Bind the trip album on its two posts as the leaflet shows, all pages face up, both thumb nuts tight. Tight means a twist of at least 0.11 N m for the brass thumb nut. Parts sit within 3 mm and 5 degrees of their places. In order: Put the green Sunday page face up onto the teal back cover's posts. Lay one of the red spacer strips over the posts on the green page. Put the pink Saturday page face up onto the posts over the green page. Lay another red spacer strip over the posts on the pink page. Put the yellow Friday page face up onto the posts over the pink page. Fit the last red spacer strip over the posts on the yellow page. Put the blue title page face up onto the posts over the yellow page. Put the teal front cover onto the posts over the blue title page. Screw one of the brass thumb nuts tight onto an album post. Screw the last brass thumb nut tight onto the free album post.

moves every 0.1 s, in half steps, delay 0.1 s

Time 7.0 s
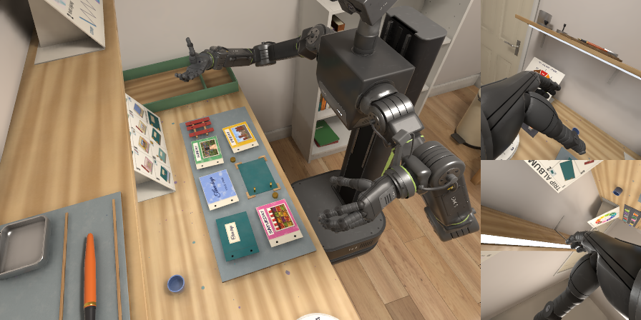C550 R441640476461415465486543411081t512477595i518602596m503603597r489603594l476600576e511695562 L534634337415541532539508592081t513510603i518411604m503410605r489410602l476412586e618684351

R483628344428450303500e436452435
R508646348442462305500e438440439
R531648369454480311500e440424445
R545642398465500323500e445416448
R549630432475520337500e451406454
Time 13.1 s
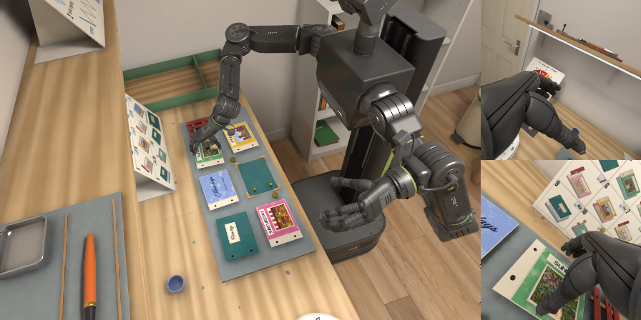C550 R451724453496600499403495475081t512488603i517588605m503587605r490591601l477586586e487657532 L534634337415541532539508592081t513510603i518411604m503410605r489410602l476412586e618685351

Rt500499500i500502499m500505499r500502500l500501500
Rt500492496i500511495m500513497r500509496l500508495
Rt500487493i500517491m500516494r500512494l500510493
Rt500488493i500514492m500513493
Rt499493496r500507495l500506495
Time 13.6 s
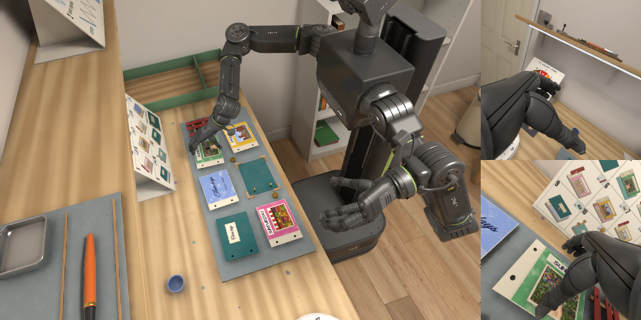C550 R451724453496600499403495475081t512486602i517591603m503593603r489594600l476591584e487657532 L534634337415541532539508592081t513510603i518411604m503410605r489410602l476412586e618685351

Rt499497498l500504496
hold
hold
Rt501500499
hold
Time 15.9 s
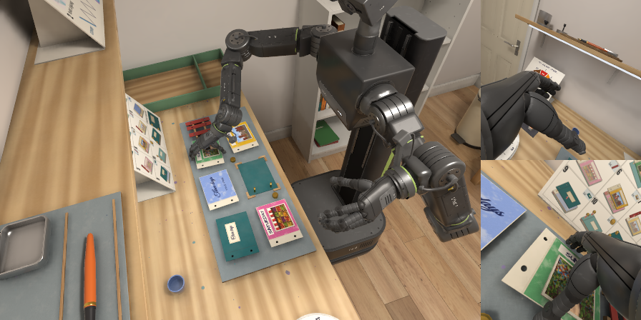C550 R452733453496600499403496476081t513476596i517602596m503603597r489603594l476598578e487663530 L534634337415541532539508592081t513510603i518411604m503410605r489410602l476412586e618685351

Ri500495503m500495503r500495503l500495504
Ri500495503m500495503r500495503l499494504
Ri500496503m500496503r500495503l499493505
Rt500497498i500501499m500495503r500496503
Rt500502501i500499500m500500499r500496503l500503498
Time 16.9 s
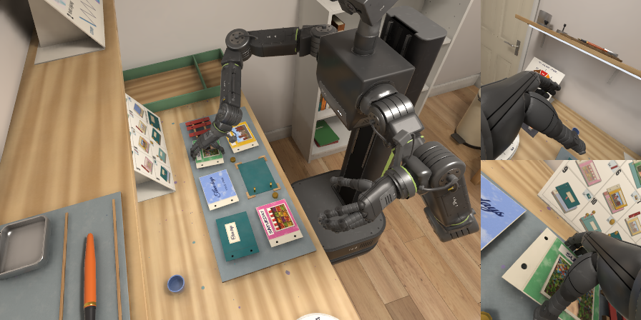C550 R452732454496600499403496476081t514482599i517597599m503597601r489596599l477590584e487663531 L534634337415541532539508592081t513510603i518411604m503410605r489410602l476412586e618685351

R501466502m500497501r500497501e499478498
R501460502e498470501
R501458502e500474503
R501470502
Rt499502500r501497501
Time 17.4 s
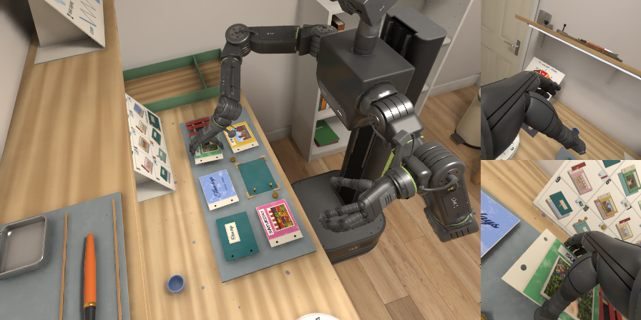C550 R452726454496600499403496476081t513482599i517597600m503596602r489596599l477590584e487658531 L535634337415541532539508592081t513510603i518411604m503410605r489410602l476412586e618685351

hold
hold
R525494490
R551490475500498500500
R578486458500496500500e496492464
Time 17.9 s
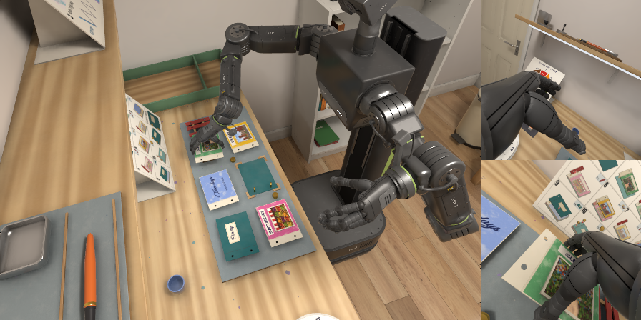C550 R454723453496600499403496476081t513482599i517597600m503596602r490595599l477590584e487657532 L534634337415541532539508592081t513510603i518411604m503410605r489410602l476412586e618685351

R593486447500494500500e496468446
R602488443500494500500e499442424
R604494442500494500500e504430408
R603498445500494500500e513430396
R603504445500494500500r500496501e516454399
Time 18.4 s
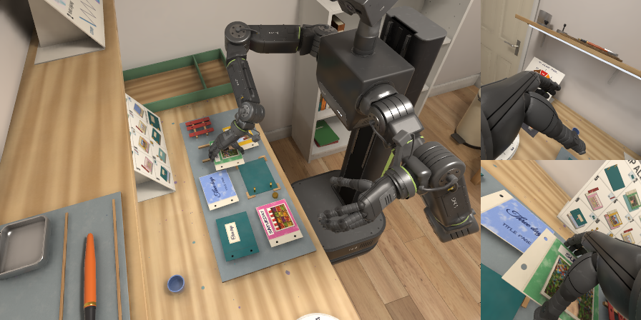C550 R474721440495600499404495472081t513482599i517597600m503596602r490595599l477590584e487650519 L534634337415541532539508592081t513510603i518411604m503410605r489410602l476412586e618685351

R604510446500494500500e518480403
R602514446500494500500e523488402
R589514452500494500500e524492414
R569512462t500505502i500495502m500497501r500502500l500498502e524488428
R544508478499496498500t501505502e519490454
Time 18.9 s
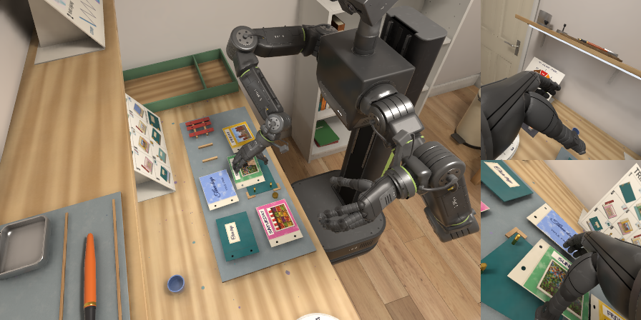C550 R494724430495600499405495469081t512483599i517595601m503594602r490592600l477590584e491643498 L534634337415541532539508592081t513510603i518411604m503410605r489410602l476412586e618684351

Rt501501502i500500501m500500501r500501500
Rt500502503i500498502m500497503r500495502l500496502
Ri500497502l500496502
R501498502500500500500t500505503i500493503m500495502l500495502
Rt500506502i500494502m500494500r500496501l500495502
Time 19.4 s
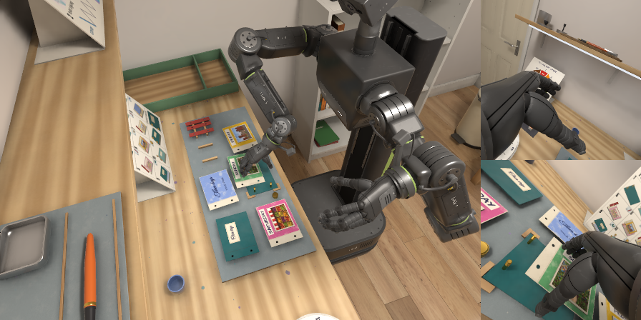C550 R499725427496600498406495467081t513488603i517590604m503591605r490590602l477582589e493642492 L534634337415541532539508592081t513510603i518411604m503410605r489410602l476412586e618684351

Rt500505502i500495501m500495500r500494500l499495502
Rt500506501i500495500m500496500l499495501
Ri500495500m500495500r500495500l499495500
Ri500495500m500495500r500495500
Ri500495500m500495500r500495500
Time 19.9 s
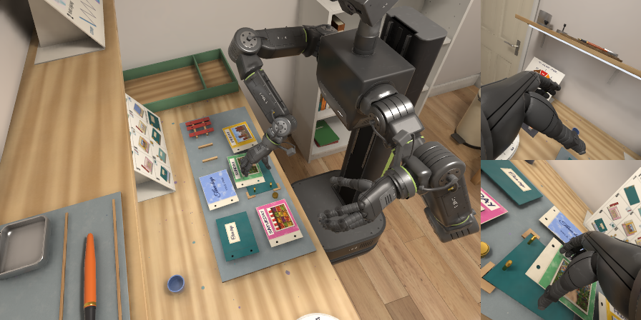C550 R499725427496600498406495467076t513494604i517582605m503584605r490583602l477572593e493642492 L534634337415541532539508592081t513510603i518411604m503410605r489410602l476412586e618684351

Rt500501500i500495500m500495500r500495500l500497500
Rt500502499i500495500m500495500r500495500l500495500
Rt500504500i500495500m500495500r500495500l500495500
Ri500495500m500495500r500495500l500496500
Rt500505500i500495500m500495500r500495500l500495500
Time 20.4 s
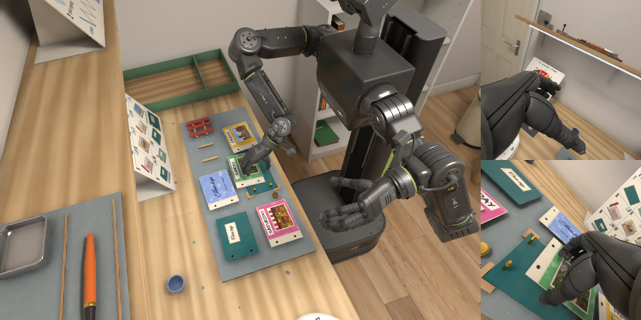C550 R499725427496600498406495467062t513499605i517573605m503575605r490574602l477565592e493642492 L534634337415541532539508592081t513510603i518411604m503410605r489410602l476412586e618684351

Ri500495500m500495500r500495500l500495500
Rt500504500i501495500m500495500r500495500l500495500
Rt500504500i501495500m500495500r500495500l500495500
Rt500504500i500495500m500495500r500495500l500495500
Rt500504500i500495500m500495500r500495500l500495500
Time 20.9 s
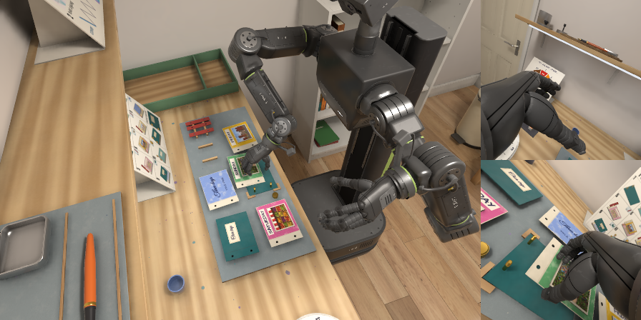C550 R499725427496600498406495467049t513505605i518566605m504568605r490567602l477558592e493642492 L534634337415541532539508592081t513510603i518411604m503410605r489410602l476412586e618684351

Rt500505500i500495500m500495500r500495500l500495500
Rt500505500i500495500m500495500r500495500l500495500
Rt500505500i500495500m500495500r500495500l500495500
Rt500506500i500495500m500495500r500495500l500495500
Rt500506500i500495500m500495500r500495500l500495500
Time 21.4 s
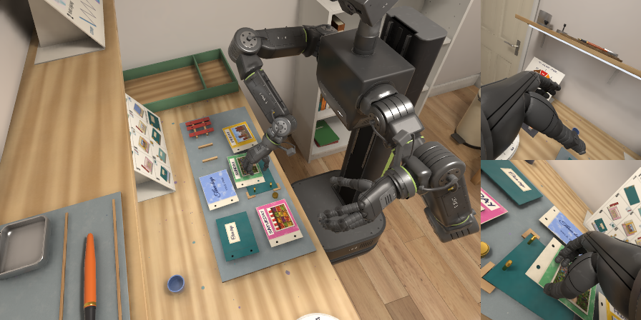C550 R499725427496600498406495467036t513511605i518559605m504561605r490560602l477551592e493642492 L534634337415541532539508592081t513510603i518411604m503410605r489410602l476412586e618684351

Rt500506500i500495500m500495500r500495500l500495500
Rt499506500i500495500m500495500r500495500l500496500
Rt499506500i500495500m500495500r500495500
Rt500506500i500495500m500495500r500495500
Rt500501500i500505500m500505500r500506500l499507500
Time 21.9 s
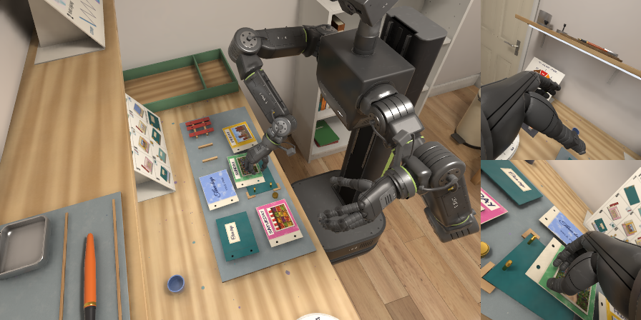C550 R499725427496600498406495467019t512520605i518551605m504553605r490552602l477544592e493642492 L534634337415541532539508592081t513510603i518411604m503410605r489410602l476412586e618684351

Rt500494500i500514500m500512500r500512500l499519500
Rt500487500i500519500m500515500r500517500l500524500
Rt500483500i500519500m500516500r500518500l501525499
Rt500482500i500518500m500518500r500516501l499519498
Rt500481500i500518500m500519500r500518500l501514496
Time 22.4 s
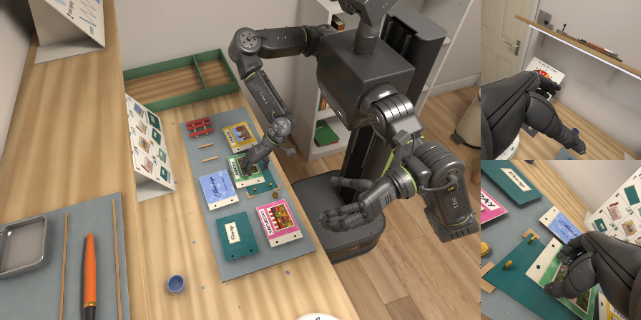C550 R499725427496600498406495467043t512512605i518568606m504566606r490567602l476568592e493642492 L534634337415541532539508592081t513510603i518411604m503410605r489410602l476412586e618684351

Rt500482498i500518498m500520499r500516499l501512494
Rt500483494i500517494m500519495r500519495l501515491
Rt498485493i500514492m500515493r500517493l500515491
Rm500510494r500511495
Rt498494497r500506497
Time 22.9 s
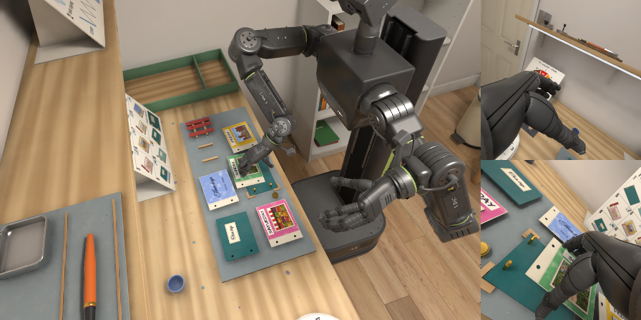C550 R499725427496600498406495467081t511482599i518596601m503597601r490597598l477593582e493642492 L534634337415541532539508592081t513510603i518411604m503410605r489410602l476412586e618684351

Rt501498498l500504497
Rt502498499r500501499
Rt502499499l499503497
R500498503
R491498511500502500500
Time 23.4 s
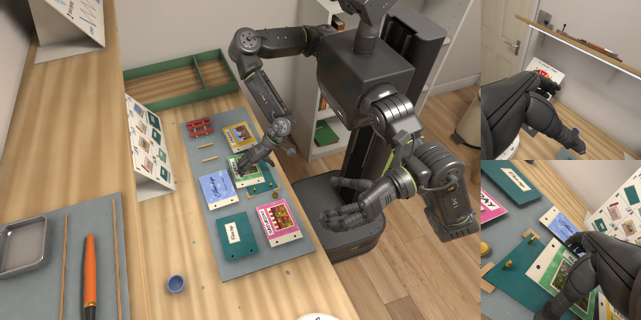C550 R499725427496600498406495467081t512478597i518600597m503601599r490601596l476597578e493642492 L534634337415541532539508592081t513510603i518411604m503410605r489410602l476412586e618684351

R483498520503504500500
R472500530
R466500535504506499500
R461500538504506499500
R462498540506508501500
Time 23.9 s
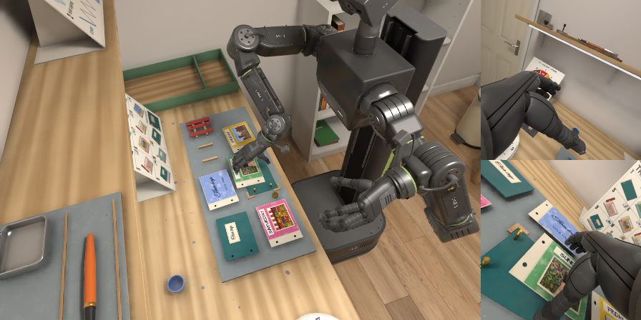C550 R494725431496600500405496470081t513478597i518600597m503601599r490601596l476598578e492641496 L534634337415541532539508592081t513510603i518411604m503410605r489410602l476412586e618684351

R466498535e496490522
R474498529503504500500
hold
R494498509
hold
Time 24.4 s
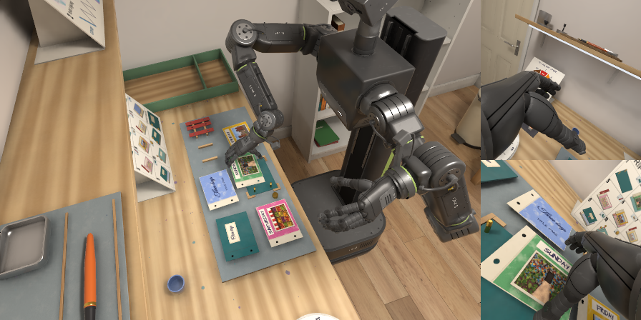C550 R488725437496600503404497473081t513478597i518600597m503601599r490601596l476598578e491640502 L535634337415541532539508592081t513510603i518411604m503410605r489410602l476412586e618685351

hold
hold
R501516502501502502500
R501530502
R501536502
R501528502
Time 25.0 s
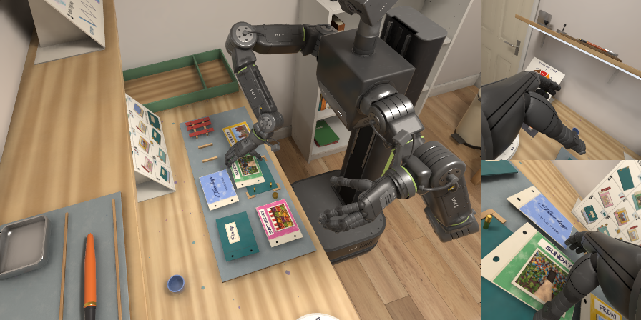C550 R488727437495600504404497474081t513478597i518600597m503601599r490601596l476598578e490641501 L535634337415541532539508592081t513510603i518411604m503410605r489410602l476412586e618685351

R501522502
R501516502
R501512502
hold
hold
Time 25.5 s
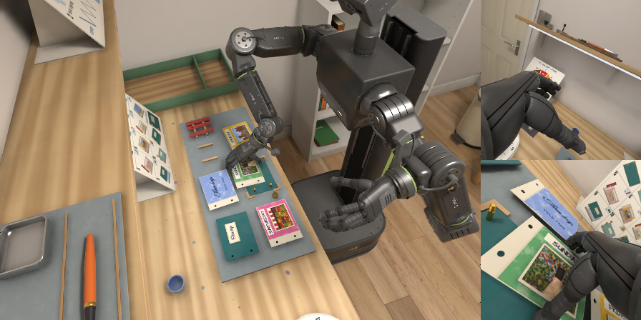C550 R488732437495600504404496474081t513478597i518600597m503601599r490601596l476598578e490645500 L534634337415541532539508592081t513510603i518411604m503410605r489410602l476412586e618685351

hold
Rt500503501i500499501m500498502r500497502l500498502
Rt500506503i500496503m500495503r500495503l500496504
Rm500495503r500495503
R500498503t500504502i500495503m500495503r500495503l500496504
Rt500502501i500495503m500495503r500496503l500496503
Rt500499499i500499500m500497502r500501500l500494504
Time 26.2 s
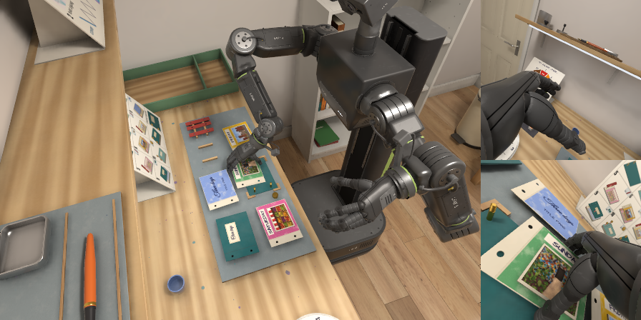C550 R488732437495600504404497474081t513480598i518597600m503596602r490596599l476594582e490645500 L535634337415541532539508592081t513510603i518411604m503410605r489410602l476412586e618685351

Rt500504501i500499500m500500499r500499500
Rt500507503i500498501r500498501
Rr500498501
Ri500496502m500498501
Rt499505502m500497501r500497501
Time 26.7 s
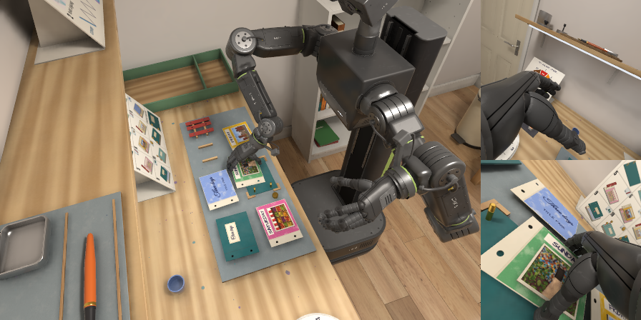C550 R488732437495600504404497474081t513481599i518596600m503596602r490595600l476588585e490645500 L535634337415541532539508592081t513510603i518411604m503410605r489410602l476412586e618685351

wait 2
R501498502
R502494503
R501492502
R501490502
R501492502t500506502i500494502m500496502l501498501
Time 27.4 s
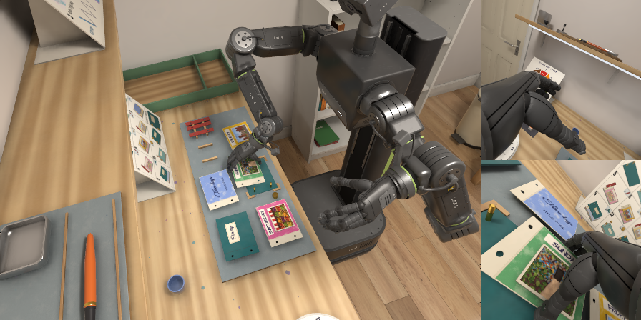C550 R487732437495600504404496474081t513483600i518595601m503594602r490594600l476588585e490645500 L534634337415541532539508592081t513510603i518411604m503410605r489410602l476412586e618685351

hold
hold
Rt500503501l500499501
Ri500497502
Rm500498501
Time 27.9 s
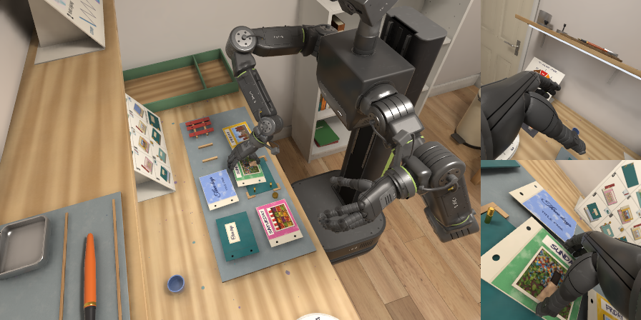C550 R487731437495600504404497474081t513487601i518591602m503591604r490593601l477586586e490644500 L534634337415541532539508592081t513510603i518411604m503410605r489410602l476412586e618685351

Rt500501500i500498501m500499500
Rt500499500i500500499m500500499
Rt500499499i500501499m500501499r500501499l500503498
Rt500498499i500502498m500502499r500502499
Rt499498499i500503498m500503499r500503498l500504498
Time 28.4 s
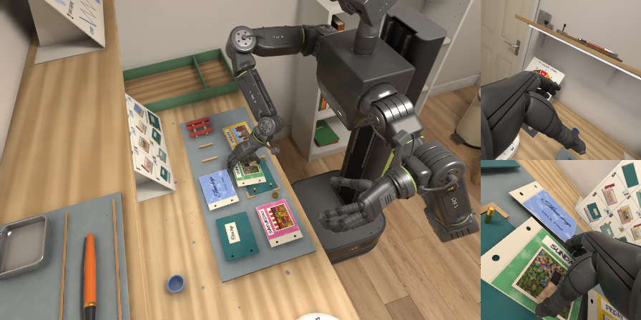C550 R487731437495600504404497474081t512486601i518592602m503592603r490593600l477586587e490644500 L534634337415541532539508592081t513510603i518411604m503410605r489410602l476412586e618685351

Rt500497499i500503498m500504498r500504498
Rt501494497i500507496m500508495r500507495l500507495
Rt501494497r500506496l500509493
Rt499495497m500505497
Ri500502499r500502499l499505496
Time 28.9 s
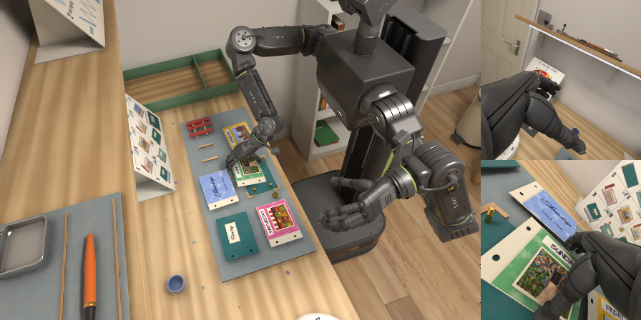C550 R487731437495600504404496474081t513479598i518599598m503600599r490601595l477595580e490644500 L534634337415541532539508592081t513510603i518411604m503410605r489410602l476412586e618685351

R502492503t500499499
R502478503e504482499
R504470512499500496500
R506470525501500484500
R509474540501502474500
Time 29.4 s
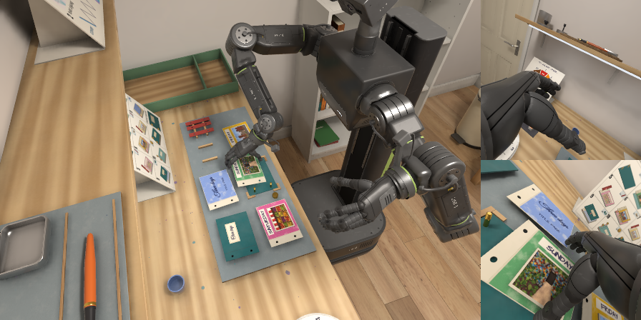C550 R488728438496600504404497474081t513478597i518601597m503601598r490602595l476598578e490642501 L534634337415541532539508592081t513510603i518411604m503410605r489410602l476412586e618685351

R509476550502502469500
R509480543500502473500
R507488527
hold
R502498503500500497500
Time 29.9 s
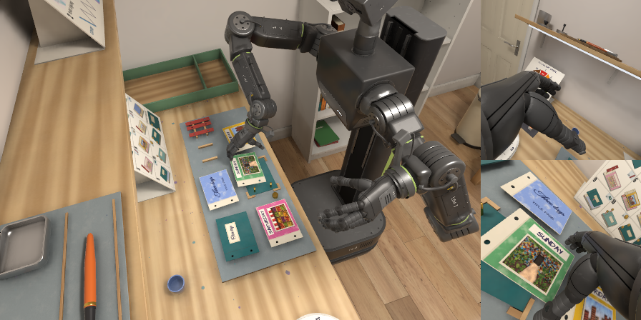C550 R490723446514599504404514475081t513478597i518601597m503601598r490602595l476598578e489638514 L534634337415541532539508592081t513510603i518411604m503410605r489410602l476412586e618685351

hold
hold
Rt496502501i501499501m500499501r498499501l498501500
Rt497504502i502503498m500500501r497503498
Rt497506503l498501500
